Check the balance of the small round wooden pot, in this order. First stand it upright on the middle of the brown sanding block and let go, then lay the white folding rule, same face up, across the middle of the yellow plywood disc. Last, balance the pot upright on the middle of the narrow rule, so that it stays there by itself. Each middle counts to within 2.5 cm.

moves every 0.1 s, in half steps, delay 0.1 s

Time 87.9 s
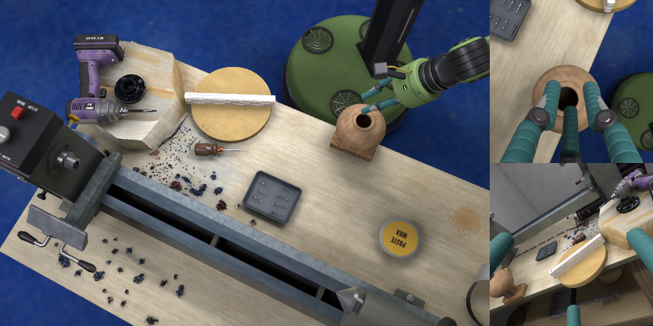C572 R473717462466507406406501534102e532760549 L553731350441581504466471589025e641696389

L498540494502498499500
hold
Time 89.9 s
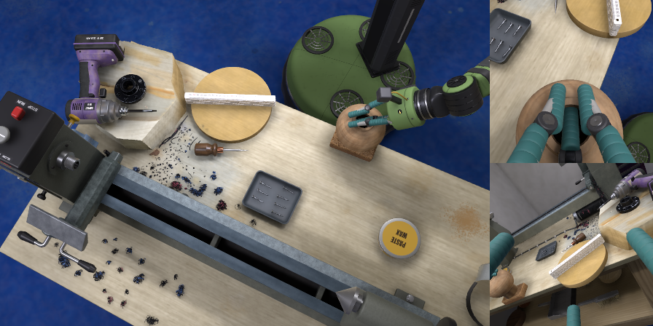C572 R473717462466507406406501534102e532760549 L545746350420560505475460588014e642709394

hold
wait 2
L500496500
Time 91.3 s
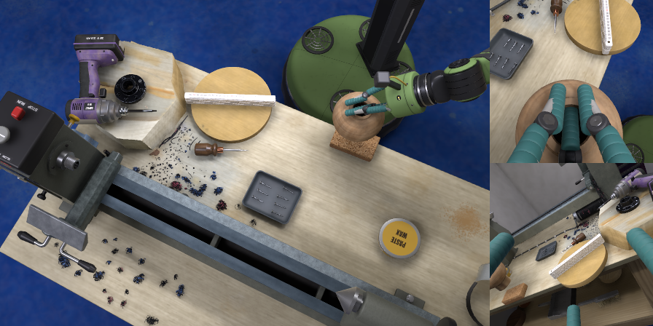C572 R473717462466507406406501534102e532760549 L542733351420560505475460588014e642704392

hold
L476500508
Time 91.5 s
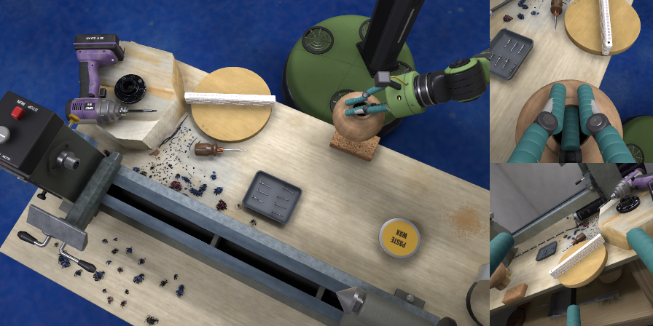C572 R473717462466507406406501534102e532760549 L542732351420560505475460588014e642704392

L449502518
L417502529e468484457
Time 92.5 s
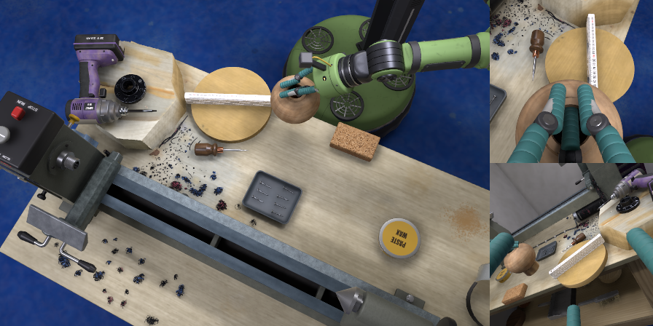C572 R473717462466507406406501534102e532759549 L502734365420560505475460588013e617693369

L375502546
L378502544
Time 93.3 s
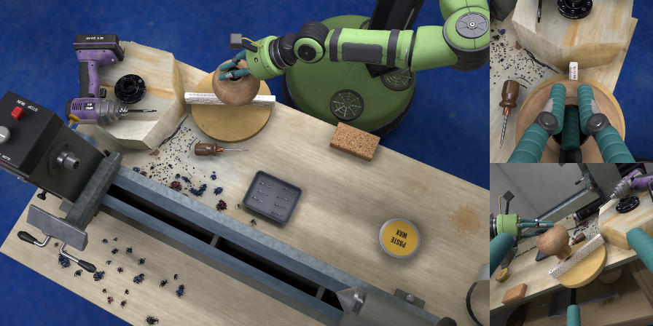C572 R473717462466507406406501534102e532759549 L472735375420560505476460588013e585684361

hold
L500498500
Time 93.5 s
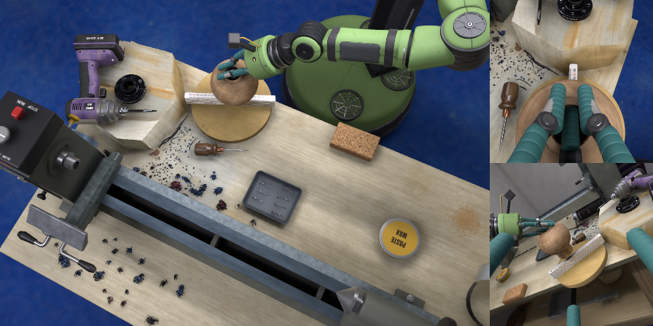C572 R473717462466507406406501534102e532759549 L472735376420559505476460588013e585684361

hold
L490502503
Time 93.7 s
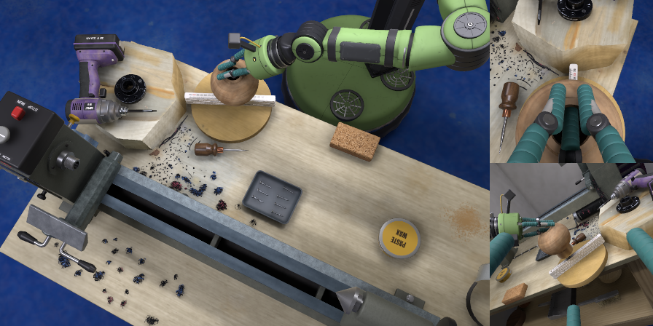C572 R473717462466507406406501534102e532759549 L472735376420559505476460588013e585684361

L476508508
L468516511
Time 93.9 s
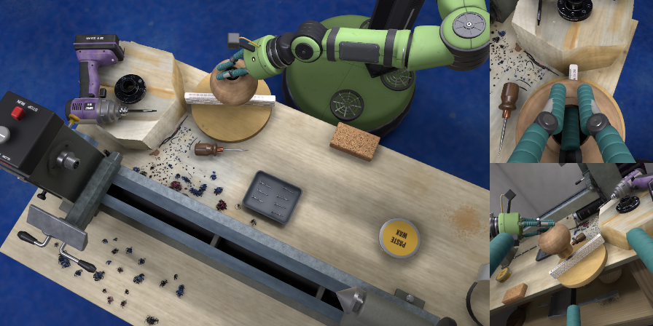C572 R473717462466507406406501534102e532759549 L470735376420559505476460588013e583684361

L470526510
L480528507
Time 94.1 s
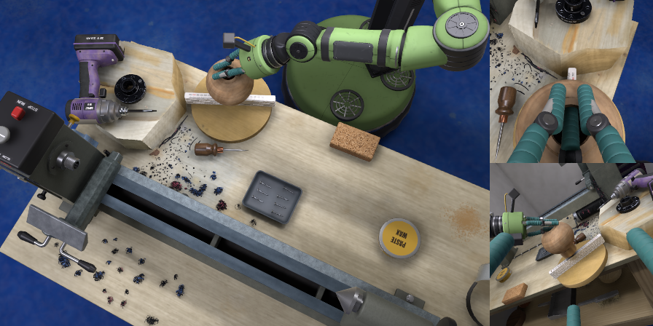C572 R473717462466507406406501534102e532759549 L467738377420560505476460588013e580684361

L491526504
L497516502
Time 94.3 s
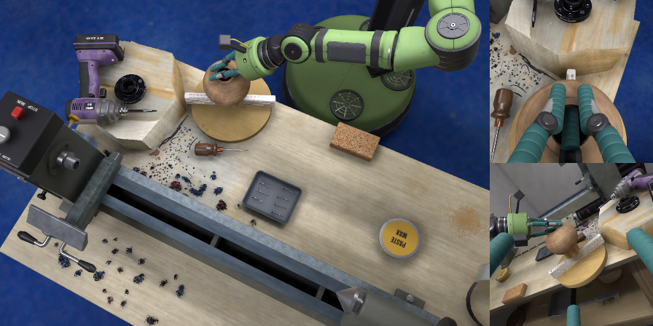C572 R473717462466507406406501534102e532759549 L466739377420560505476460588013e578685361

hold
hold
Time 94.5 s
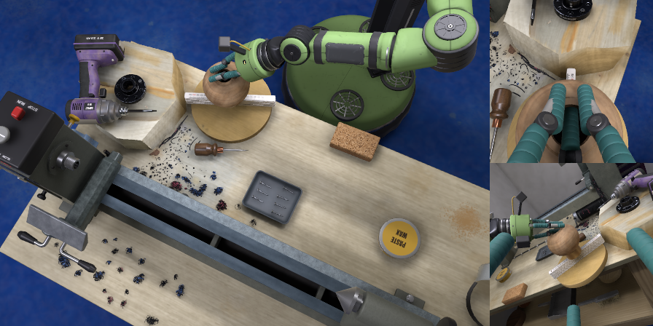C572 R473717462466507406406501534102e532759549 L466740377420559505476460588013e578685361

hold
L500502500500500500510
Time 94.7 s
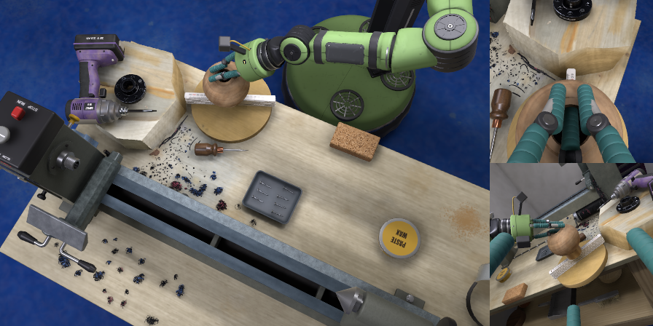C572 R473717462466507406406501534102e532759549 L466740377420559505476460588013e578685361

L500502500500500500505
hold
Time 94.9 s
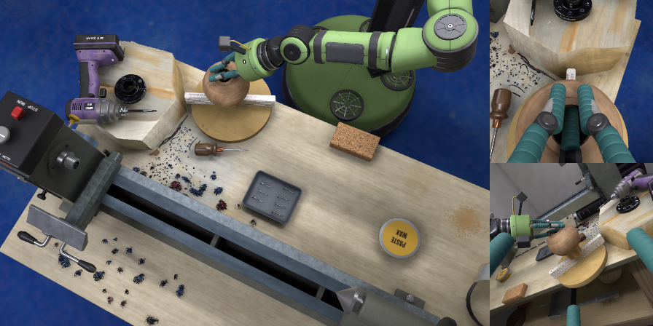C572 R473717462466507406406501534102e532759549 L466740377419559505476460588018e578685361

hold
hold
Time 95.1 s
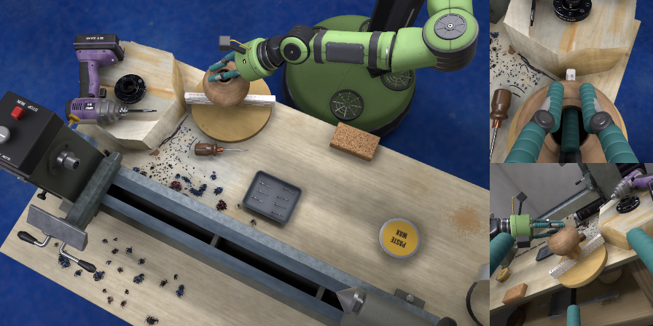C572 R473717462466507406406501534102e532759549 L466740377420559505476460588018e578685361

L502502499500500497500
L499502498499500488500e487482502
L499500498499500478507
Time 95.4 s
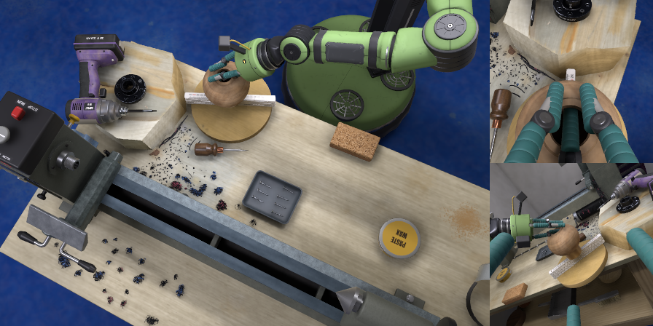C572 R473717462466507406406501534102e532759549 L466740377420560505475460588018e577685361

L502496499499500471500
L507488500499500468500
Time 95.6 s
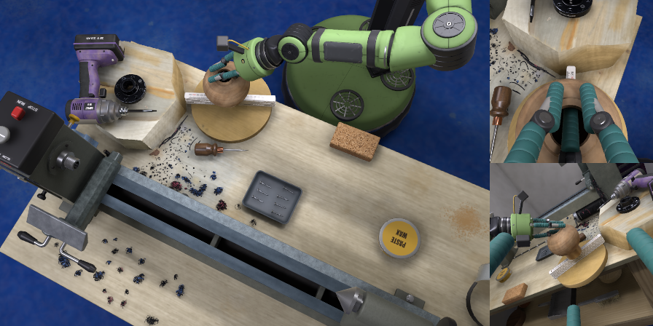C572 R473717462466507406406501534102e532759549 L466740377424564505473462589022e575682362

L517480500499500468500
L522466499498500474500
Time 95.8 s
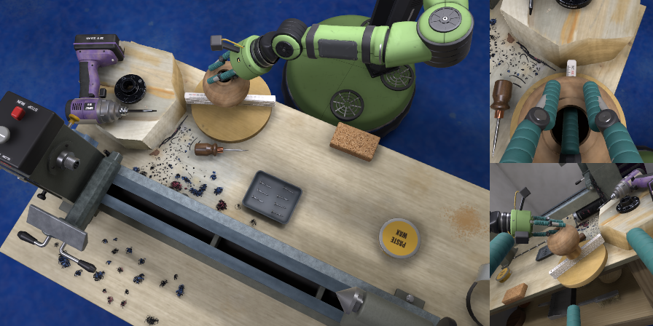C572 R473717462466507406406501534102e532759549 L467739377430571504470465589025e573680362

L527456500499500478500
L532448499500500483500
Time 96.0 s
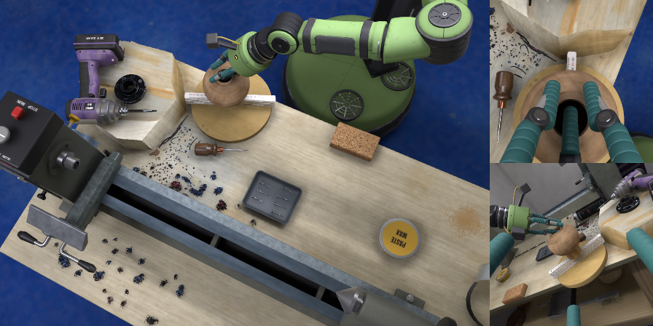C572 R473717462466507406406501534102e532759549 L468737377435576504467468589025e573678362

L534436499e526476501
L536424498
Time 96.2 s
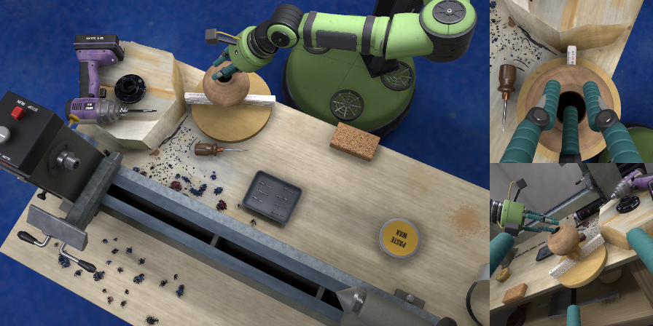C572 R473717462466507406406501534102e532759549 L471732377439579504466469589025e575677362

L539412499
L542406499499500498540
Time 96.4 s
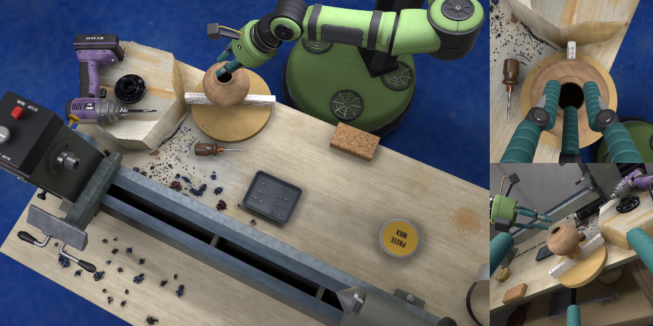C572 R473717462466507406406501534102e532760549 L474726377440580504465470589025e578675362

L536414498500500500540
L529430499500500500540
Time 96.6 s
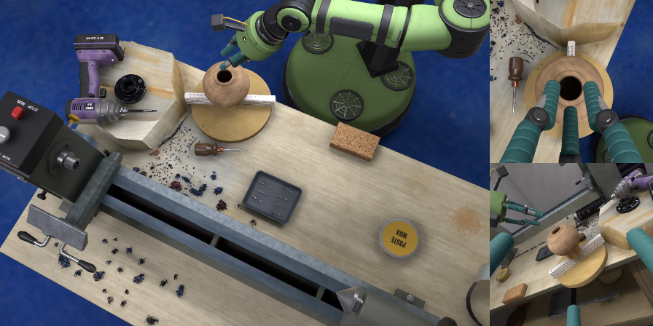C572 R473717462466507406406501534102e532760549 L477719377440580504465470589038e581674362

L517456500500500500540
L509478498500500500532
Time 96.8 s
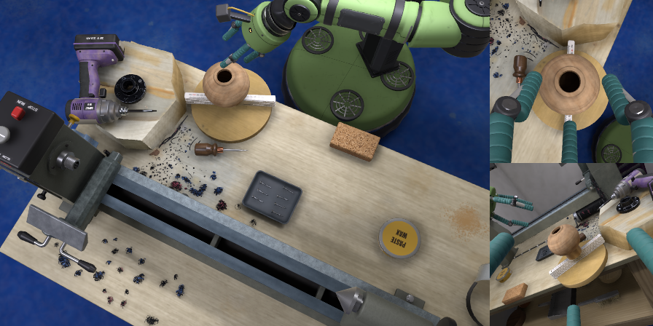C572 R473717462466507406406501534102e532760549 L480713377440580504466470589073e583674362

hold
hold
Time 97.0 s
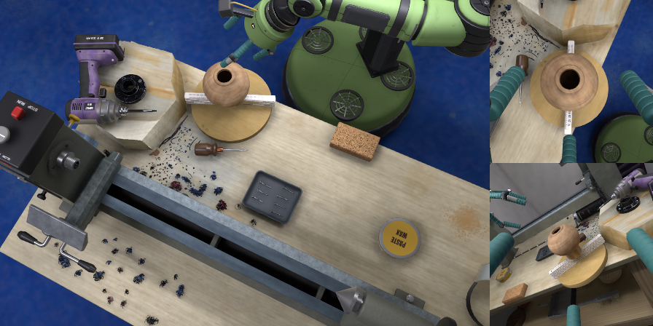C572 R473717462466507406406501534102e532760549 L480712377440580504465470589102e583674362

hold
hold
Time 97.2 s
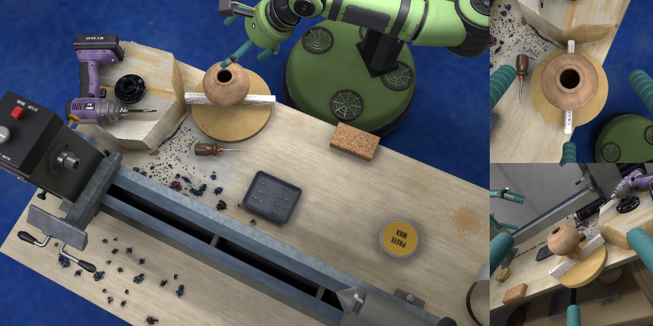C572 R473717462466507406406501534102e532760549 L480712376440580504465470589102e583674362

hold
hold
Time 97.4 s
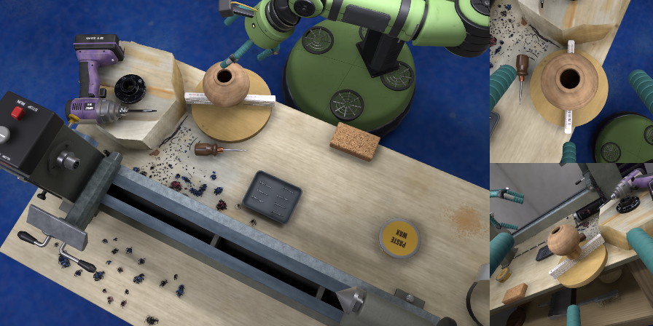C572 R473717462466507406406501534102e532760549 L480712376440580504465470589102e583674362

hold
hold
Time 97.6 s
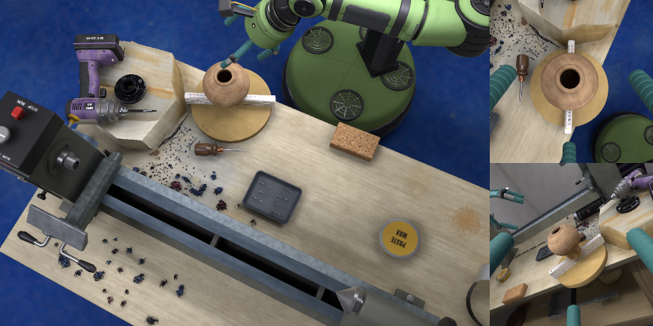C572 R473717462466507406406501534102e532760549 L480712376440580504465470589102e583674362

hold
hold
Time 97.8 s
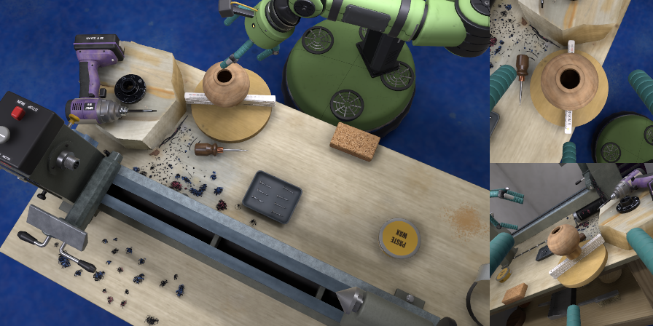C572 R473717462466507406406501534102e532760549 L480712376440580504465470589102e583674362

done
